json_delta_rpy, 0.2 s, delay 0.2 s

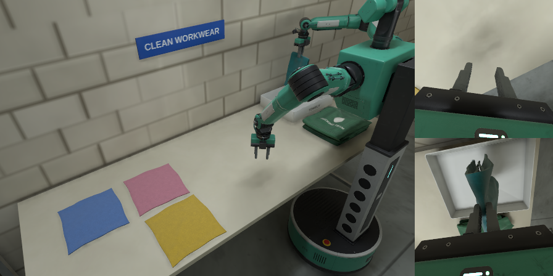R 660 -248 373, 0 2 -100, 0 -100 -2, 9. L 203 547 163, -1 0 -100, -70 -71 1, 43. Base. Camera -518 1326 1025, 69 -44 -58, -57 -82 -5

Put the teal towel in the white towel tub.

{"right": {"position": {"x": 11.4, "y": -23.4, "z": -0.8}, "grip": 0.06}}
